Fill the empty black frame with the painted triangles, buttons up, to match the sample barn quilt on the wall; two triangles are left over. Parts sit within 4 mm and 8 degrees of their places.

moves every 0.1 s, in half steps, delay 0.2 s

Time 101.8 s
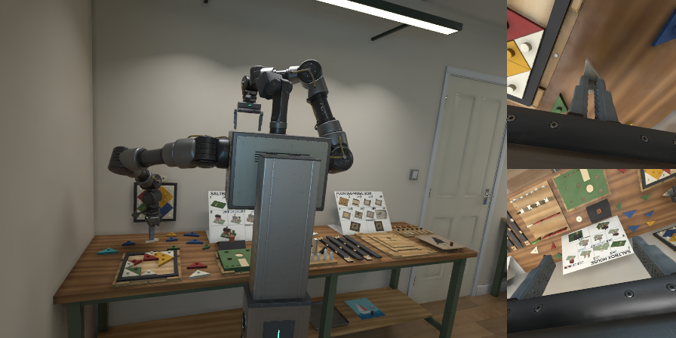C508 R492498574500600500402500482110e556435539 L383642562499600501435499576010e367538513

L599500394501400498500
L601506395501400498500
L591508406501410498500
L575510422499424497500e504520499
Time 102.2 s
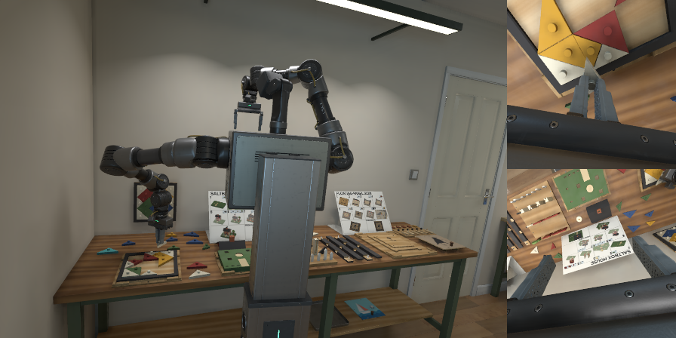C508 R492498574500600500402500482110e556435539 L402641542499600501402499522010e366540504

L552514446498446499500e505518510
L532520467498466499500
L516524484500484500500
L504526493
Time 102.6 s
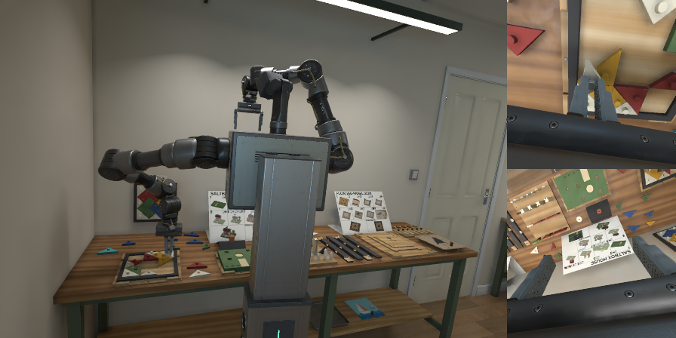C508 R492498574500600500402500482110e556435539 L415643529499600500403499476010e367544505

L500516500
hold
hold
hold
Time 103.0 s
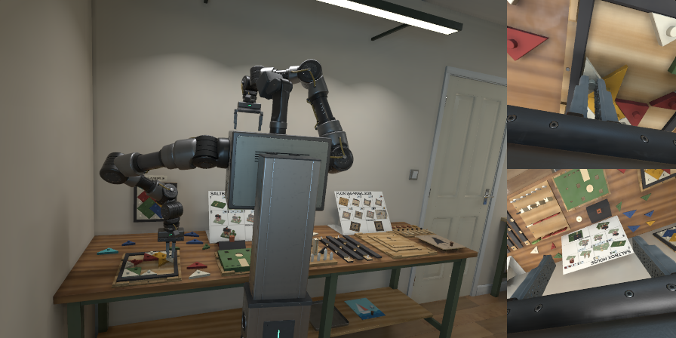C508 R492498574500600500402500482110e556435539 L416647527499600500404499471010e367546505

hold
L500500500
L500504500
L501510498
L503512499
L500512500
